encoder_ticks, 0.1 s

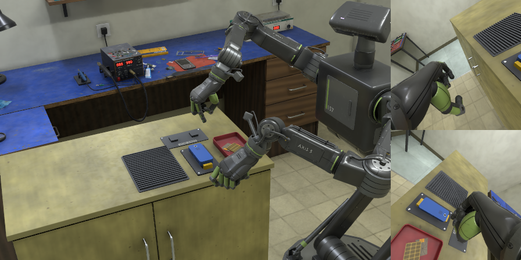R joints 127 39 -114 103 -96 67 -114, 534 -156 133, 0 1 -100, 100 -1 0, 0, tips 21 44 80, 17 48 124, 6 44 74, -10 40 66, -23 39 60. L joints 84 39 -71 95 63 -74 59, 581 125 58, -1 -22 -98, -100 1 0, 29, tips 16 -16 107, 16 -77 108, 6 -44 74, -10 -40 66, -21 -39 59. Torso joints 356. Base. Camera 1102 1204 918, -32 -81 -49, -92 39 -5
3493,2493,753,3219,955,2808,749,0,21,44,80,17,48,124,6,44,74,-10,40,66,-23,39,60,2998,2492,1240,3134,2761,1201,2714,29,16,-16,107,16,-77,108,6,-44,74,-10,-40,66,-21,-39,59,356,0,0,2048

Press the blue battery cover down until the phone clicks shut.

3496,2497,754,3222,958,2812,746,0,22,45,81,17,47,124,6,43,74,-10,40,66,-23,39,60,2998,2492,1240,3134,2760,1201,2714,29,15,-16,107,16,-77,108,6,-44,74,-10,-40,65,-22,-40,59,356,0,0,2048
